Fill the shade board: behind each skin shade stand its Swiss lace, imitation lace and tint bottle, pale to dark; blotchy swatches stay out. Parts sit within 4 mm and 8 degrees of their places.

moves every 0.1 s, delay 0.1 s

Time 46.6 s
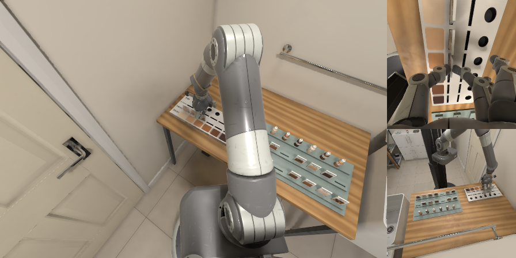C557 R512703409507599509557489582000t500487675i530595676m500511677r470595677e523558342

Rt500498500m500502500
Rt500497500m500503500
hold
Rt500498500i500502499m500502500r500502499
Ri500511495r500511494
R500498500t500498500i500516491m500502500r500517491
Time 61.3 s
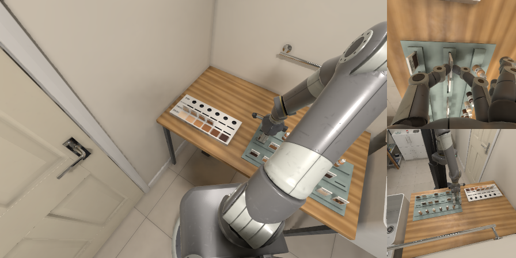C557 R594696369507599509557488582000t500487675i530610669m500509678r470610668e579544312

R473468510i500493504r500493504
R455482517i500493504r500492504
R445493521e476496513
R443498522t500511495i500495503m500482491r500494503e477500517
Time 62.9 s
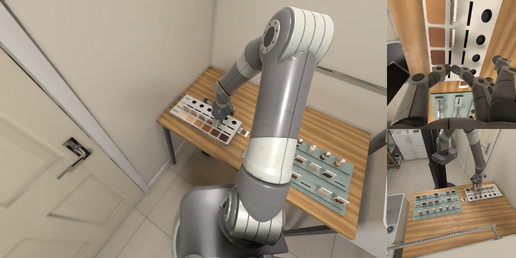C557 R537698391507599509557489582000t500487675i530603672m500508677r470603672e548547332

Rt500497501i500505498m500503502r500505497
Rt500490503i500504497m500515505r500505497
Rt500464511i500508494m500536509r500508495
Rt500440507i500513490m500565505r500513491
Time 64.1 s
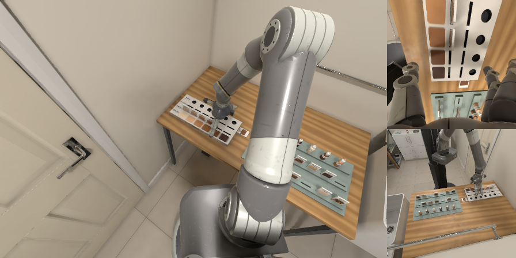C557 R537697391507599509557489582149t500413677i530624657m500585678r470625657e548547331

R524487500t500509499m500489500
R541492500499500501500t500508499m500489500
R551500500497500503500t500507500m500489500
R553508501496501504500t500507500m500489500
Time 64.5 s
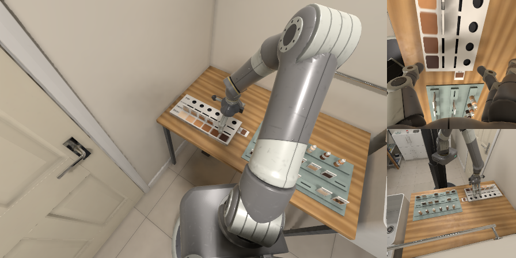C557 R552693391505600507557491582123t500424676i530624657m500570678r470625657e560546327

R549519501495501504500t500507500m500489500
R540528501495501503500t500507500m500489500
R527532500497501502500t500507499m500489499e525528513
R515531500499500501500t500508499m500489499e516524512
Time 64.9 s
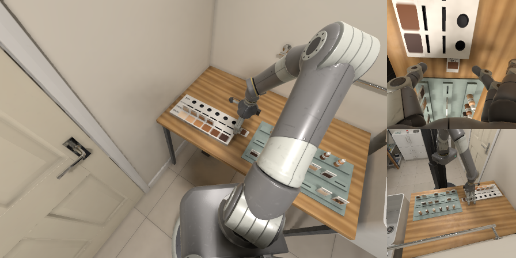C557 R570704391500600500558500581103t500431676i530624657m500557678r470625657e574557330

R507524500t500509499m500488498e507517511
R502516500t500509500m500488493
R500508500t500509500m500488489
Rt500510500m500488484
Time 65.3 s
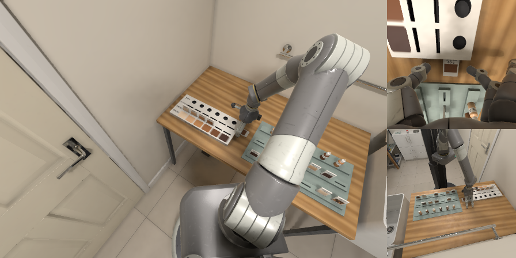C557 R572712391499600500558500582078t500441676i530624657m500542672r470625657e577562334

Rt500510500m500496493
Rt500509498m500497493
Rt500512490
Rt500512486
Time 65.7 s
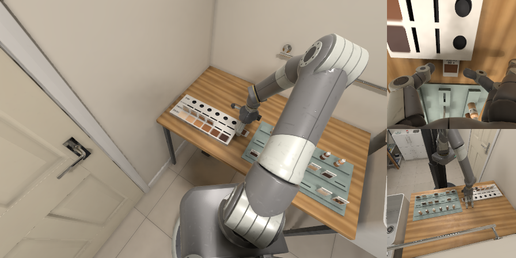C557 R572712391500600501558500582059t500452674i530624657m500535661r470625657e576562334

Rt500511485m500499500
Rt500507497i500499501m500496499r500498502
Rt500498502i500501500m500499500r500500501
Rt500500499m500501500
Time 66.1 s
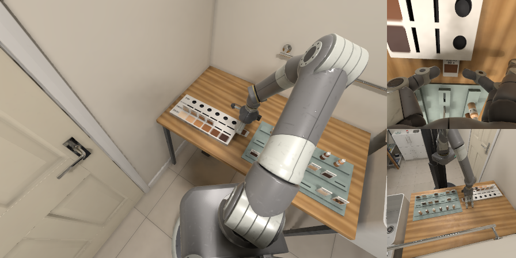C557 R572712391500600501558500582046t500463663i530624657m500533660r470624657e576562334

Rt500501498i500499500m500499499
Rt500503499i500496504m500494498r500497503
R500501500t500500498i500502498m500501500r500501499
R500505501
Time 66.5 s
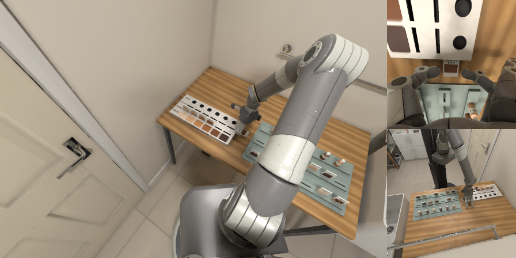C557 R572712391500600501558500582043t500464661i530621660m500530659r470622659e576562334

R499510501t500499497i500503497
R499513500t500500498i500501499
R500514500
R500513500
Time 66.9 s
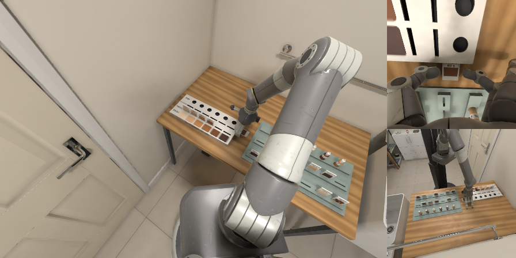C557 R572718392500600500558500582047t500463658i530625657m500534660r470624657e576566337

R500511500
R500508499
R500505500
R500503500
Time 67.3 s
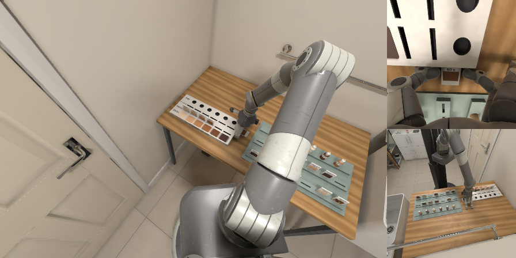C557 R572722391500600500558500582047t500464658i530625657m500534660r470624657e576568339

R500502500
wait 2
Rt500502499m500497500
Rt500504499m500495500
Rt500504500
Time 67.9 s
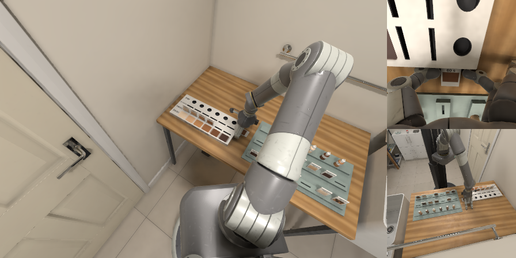C557 R572722391500600501558500582046t500464658i530625657m500533660r470624657e576569339

Rm500495500
Rt500506500m500495500
Rt500501500m500499500
Rt500503499i500497502m500497499r500498502
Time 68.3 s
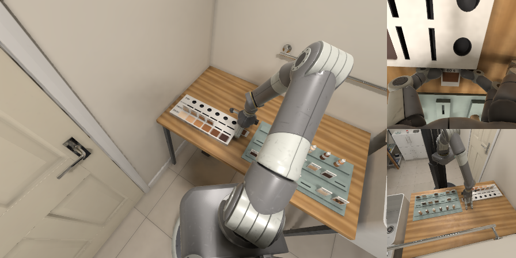C557 R572722391500600501558500582038t500468658i530625657m500529660r470624657e576569339

Ri500493506m500496498r500494505
Ri500493506r500493506
R500498500t500504499i500492506m500495499r500492506
R500495500i500492506r500492506
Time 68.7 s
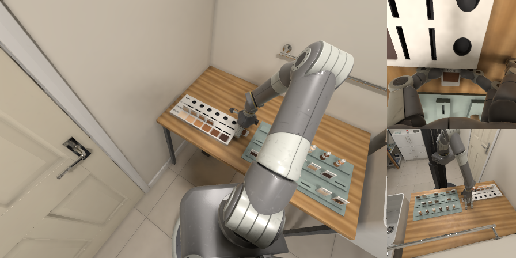C557 R572722391500600501558500582038t500468658i530619662m500529660r470619662e576568339

R500492500i500492506r500492506
R500491500i500492505m500495498r500492505
R500488500i500492505r500492505
R500485500499501500500i500493504
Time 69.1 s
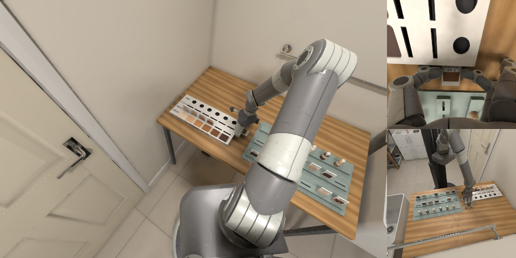C557 R572718391500600501558499582037t500468658i530609669m500529660r470609669e576565337

R500482500i500493504r500494504
R500481500
R500480499
R500480500
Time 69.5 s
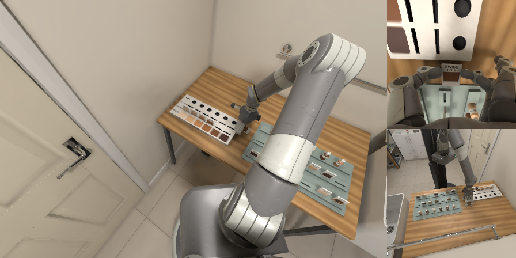C557 R572710391500600500558500581037t500468658i530602673m500529660r470603673e575560333

R500482500i500499501r500500499e502490490
R500484500
R500487500
R500491500i500499500r500498501
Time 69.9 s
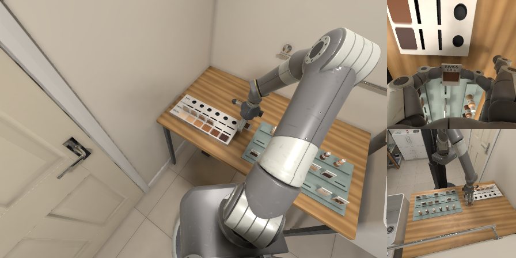C557 R572702391500600500558500581037t500468658i530601674m500529660r470602673e575556329

R500496500
hold
hold
hold
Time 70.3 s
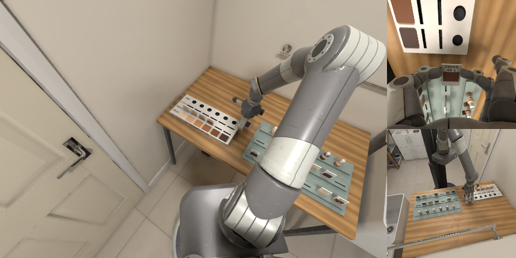C557 R572701391500600500558500581037t500468658i530600674m500529660r470600674e575555329

R500498500
R500496500
R500493500
R500492500501501500500
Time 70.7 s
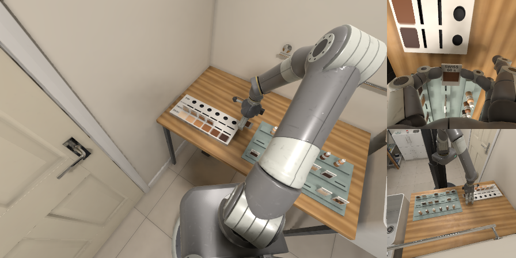C557 R572699391500600500558500581037t500468658i530600674m500529660r470600674e575554328

R500493503502504500500
R500493507503508500500
R501494512504512501500
R501496514506515501500
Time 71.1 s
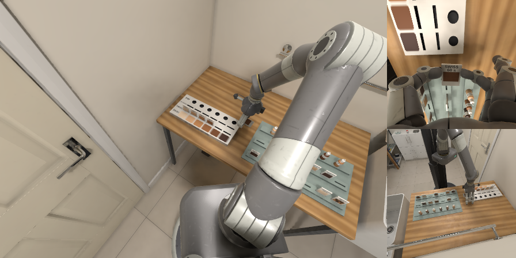C557 R572696395500600504567497574037t500468658i530600674m500529660r470600674e574552327

R501498516507518501500
R501498517508521501500
R501499519509523501500
R500499519509524501500
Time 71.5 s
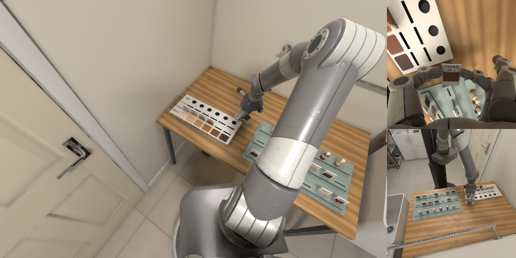C557 R572695403501599516587491548037t500468658i530600674m500529660r470600674e569551328

R500501519510525501500
R500502519511526501500
R500505518511526501500
R500507516510526501500
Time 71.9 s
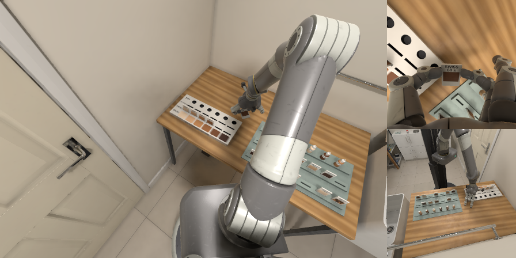C557 R573697411508595529599489509037t500468658i530600674m500529660r470600674e558551333

R500509514510526501500
R500510512510525501500
R499511509509523500500
R499511507508521500500
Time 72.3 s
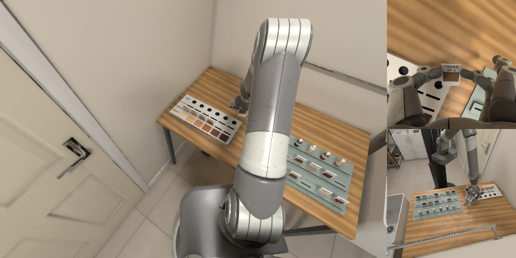C557 R573701417518591537595493470037t500468658i530600674m500529660r470600674e541555340

R499511506508519500500
R500511504507516500500
R500510502505513499500
R500509501503510499500
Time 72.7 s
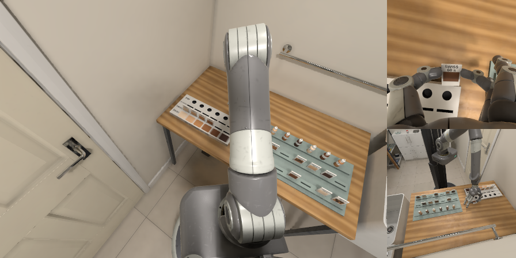C557 R573705419528588540584498446037t500468658i530600674m500529660r470600674e527562345

R499507501502505499500
R500506500501502500500
R501505499
R500504500
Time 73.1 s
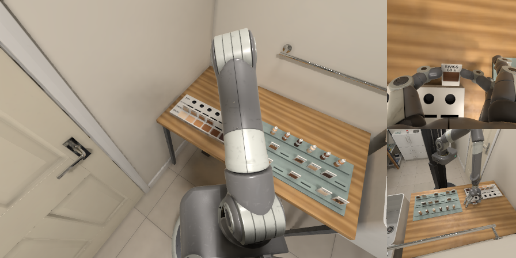C557 R573708419530587540581499442037t500468658i530600674m500529660r470600674e524565346

R499508499
R499513498
R499512497
R498507496
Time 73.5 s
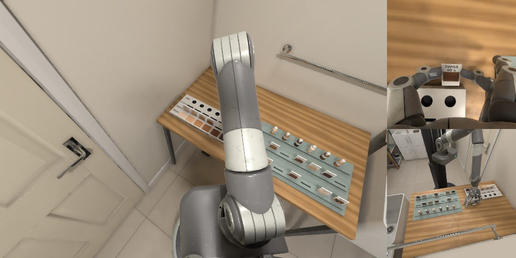C557 R573713419530587540581499442037t500468658i530600674m500529660r470600674e524568348

R496500495498500501500
R496494494495500503500
R496491494493500505500
R496491494492500505500
